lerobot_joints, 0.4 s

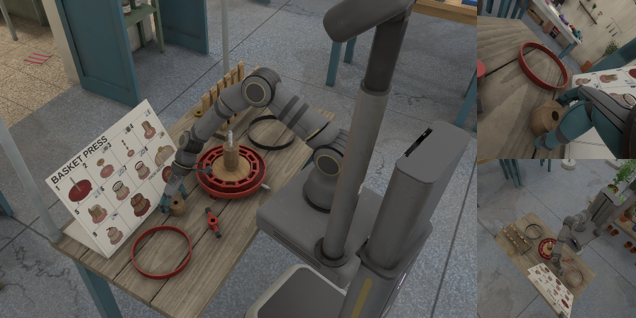R joints -9 55 16 92 46 33 -114, 448 262 32, -1 0 -100, -4 100 0, 67, tips 13 1 105, 18 80 106, 4 81 105. Torso joints 589. Base. Camera -308 763 1108, 49 -52 -70, -73 -69 0
{"j1.pos": -8.6, "j2.pos": 55.3, "j3.pos": 15.7, "j4.pos": 91.6, "j5.pos": 45.8, "j6.pos": 32.9, "j7.pos": -114.1, "grip.pos": 83, "thumb_x.pos": 12.6, "thumb_y.pos": 0.8, "thumb_z.pos": 105.1, "index_x.pos": 17.7, "index_y.pos": 79.7, "index_z.pos": 105.8, "middle_x.pos": 3.7, "middle_y.pos": 80.8, "middle_z.pos": 105.5, "t1.pos": 589.3, "forward.pos": 0.0, "left.pos": 0.0, "turn_left.pos": 0.0}

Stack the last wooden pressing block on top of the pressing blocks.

{"j1.pos": -8.3, "j2.pos": 55.8, "j3.pos": 15.9, "j4.pos": 91.6, "j5.pos": 45.9, "j6.pos": 32.4, "j7.pos": -114.7, "grip.pos": 82, "thumb_x.pos": 12.7, "thumb_y.pos": -0.3, "thumb_z.pos": 103.9, "index_x.pos": 17.7, "index_y.pos": 79.5, "index_z.pos": 105.7, "middle_x.pos": 3.7, "middle_y.pos": 79.7, "middle_z.pos": 104.7, "t1.pos": 589.3, "forward.pos": 0.0, "left.pos": 0.0, "turn_left.pos": 0.0}
